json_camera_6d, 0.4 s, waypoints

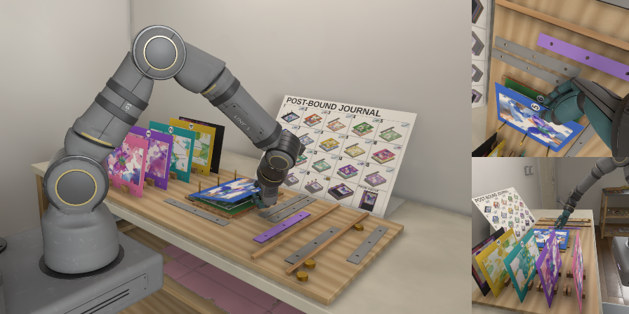R 55 84 998, -36 -3 93, 14 99 9, 12, tips 13 27 105, 18 52 106, 3 52 106. Base. Camera 1254, 5 -96 -28
{"arm": {"position": [0.055, 0.084, 0.998], "rotation": [0.921, -0.165, 0.353, 0.143, 0.986, 0.088], "gripper": 0.012, "thumb": [0.013, 0.027, 0.105], "index": [0.018, 0.052, 0.106], "middle": [0.003, 0.052, 0.106]}, "base": [0.000, 0.000, 0.000]}

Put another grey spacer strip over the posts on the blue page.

{"arm": {"position": [0.064, 0.049, 0.972], "rotation": [0.921, -0.166, 0.353, 0.144, 0.986, 0.088], "gripper": 0.012, "thumb": [0.013, 0.027, 0.105], "index": [0.018, 0.051, 0.106], "middle": [0.004, 0.052, 0.106]}, "base": [0.000, 0.000, 0.000]}
